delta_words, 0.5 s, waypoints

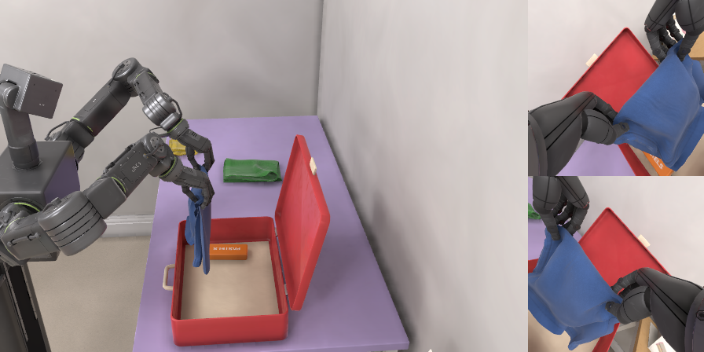R -162 753 1154, 9 100 3, 95 -9 31, 2, tips 17 36 102, 24 51 106, 4 51 106, -10 44 103, -24 45 92. L -170 753 1313, 8 100 -1, -98 9 19, 0, tips 23 -37 103, 18 -52 107, 4 -44 105, -10 -39 100, -24 -42 92. Base. Camera 1097, 0 51 86, 100 0 0

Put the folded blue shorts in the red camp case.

R away 2 tipaway 0 close 2t500524487i493481492m500489495r500499500 L away 2 tipaway 0t495475486i499523490m500507496r500500500l500500500 B499439500
